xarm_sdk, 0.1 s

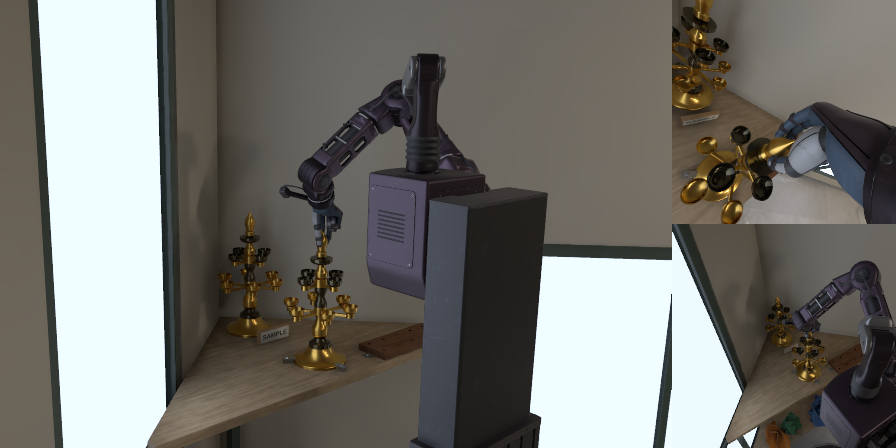R 459 -122 312, 0 0 -100, 50 -87 0, 23, tips 13 21 104, 21 56 105, 5 57 105, -8 35 48, -18 34 43. Base. Camera -804 1033 704, 71 -68 -20, -69 -73 2
arm.set_servo_cartesian([458.8, -122.4, 311.8, 179.9, 0.3, 29.8])
arm.set_gripper_position(242)
arm.move_thumb(12.7, 21.0, 104.2)
arm.move_index(20.5, 56.2, 105.0)
arm.move_middle(5.0, 56.8, 104.7)
arm.move_ring(-7.9, 34.5, 48.2)
arm.move_little(-18.0, 34.1, 43.2)
base.move(0.0, 0.0, 0.0)

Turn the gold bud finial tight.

arm.set_servo_cartesian([457.8, -121.7, 313.5, 179.7, -0.1, 14.3])
arm.set_gripper_position(296)
arm.move_thumb(13.1, 18.5, 104.2)
arm.move_index(20.5, 60.3, 105.0)
arm.move_middle(5.0, 61.3, 104.7)
arm.move_ring(-8.0, 34.2, 48.4)
arm.move_little(-18.0, 33.1, 43.2)
base.move(0.0, 0.2, 0.0)
